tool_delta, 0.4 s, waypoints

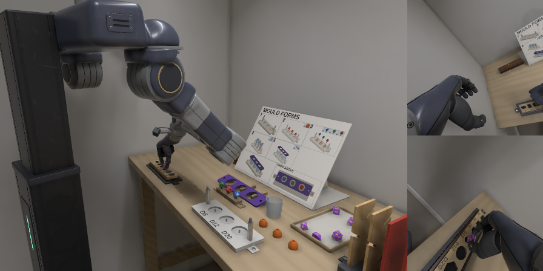R -166 424 1136, 0 100 0, -65 0 76, 5, tips 15 33 124, 15 62 125, 7 45 63, -10 43 56, -22 42 51. L -292 17 1291, 2 100 -2, -74 0 -67, 54, tips 15 -12 124, 21 -81 126, 4 -82 125, -13 -82 122, -28 -84 109. Base. Camera 469, 0 26 97, 100 1 0

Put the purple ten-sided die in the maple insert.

R500500506501500500495t501508498i502492498m500500500r500500500l501499500 L500500500500500500501t500500500i500500500m500499500r500500500 B500500500
